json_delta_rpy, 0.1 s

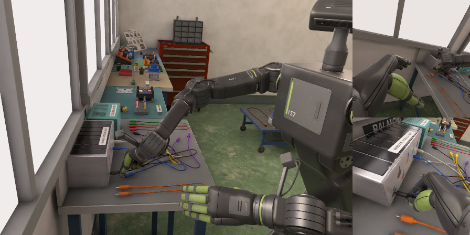R 645 -230 36, 44 -12 -89, -26 -97 0, 0, tips 15 42 123, 17 52 125, 7 44 71, -10 41 63, -21 39 57. L 526 163 191, -2 -85 -53, -96 17 -23, 96, tips 15 12 123, 21 -106 124, 4 -106 125, -13 -107 122, -28 -104 102. Base. Camera 833 654 602, -37 -86 -36, -92 38 6

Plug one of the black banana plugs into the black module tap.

{"right": {"position": {"x": 1.8, "y": 0.1, "z": 1.3}, "thumb": {"thumb_x": 0.5, "thumb_y": 2.5, "thumb_z": -1.7}, "index": {"index_x": 0.2, "index_y": -2.3, "index_z": -1.5}}, "left": {"position": {"x": -0.4, "y": -0.1, "z": 0.2}}, "base": {"forward": -0.3, "left": -0.1, "turn_left": -0.1}}
